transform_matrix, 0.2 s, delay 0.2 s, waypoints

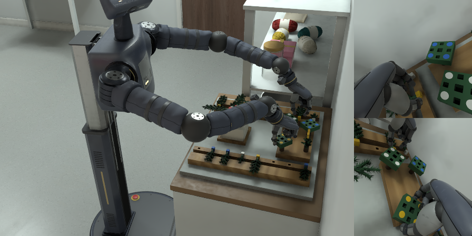R 666 -58 94, 0 0 -100, 81 58 0, 35, tips 15 10 125, 15 77 125, 7 43 73, -10 40 65, -22 39 59. L 742 163 78, -2 -14 -99, -99 15 0, 15, tips 15 -25 124, 15 -68 125, 7 -43 74, -10 -40 66, -22 -39 60. Base. Camera 559 -1404 1100, -19 81 -56, 98 19 -5
right matrix: -0.582 0.813 0.000 0.666 0.813 0.582 -0.001 -0.058 -0.001 0.000 -1.000 0.094; gripper: 0.035; thumb: 0.015 0.010 0.125; index: 0.015 0.077 0.125; middle: 0.007 0.043 0.073; ring: -0.010 0.040 0.065; little: -0.022 0.039 0.059
left matrix: -0.152 -0.988 -0.020 0.742 -0.978 0.154 -0.141 0.163 0.143 -0.002 -0.990 0.078; gripper: 0.015; thumb: 0.015 -0.025 0.124; index: 0.015 -0.068 0.125; middle: 0.007 -0.043 0.074; ring: -0.010 -0.040 0.066; little: -0.022 -0.039 0.060
base: 0.000 0.000 0.000

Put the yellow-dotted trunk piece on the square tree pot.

right matrix: -0.582 0.813 0.000 0.661 0.813 0.582 -0.001 -0.056 -0.001 -0.001 -1.000 0.125; gripper: 0.021; thumb: 0.015 0.023 0.124; index: 0.016 0.065 0.124; middle: 0.007 0.043 0.069; ring: -0.010 0.040 0.061; little: -0.021 0.040 0.055
left matrix: -0.152 -0.988 -0.020 0.742 -0.978 0.154 -0.141 0.162 0.143 -0.002 -0.990 0.078; index: 0.015 -0.069 0.125; middle: 0.006 -0.044 0.073; little: -0.021 -0.039 0.059
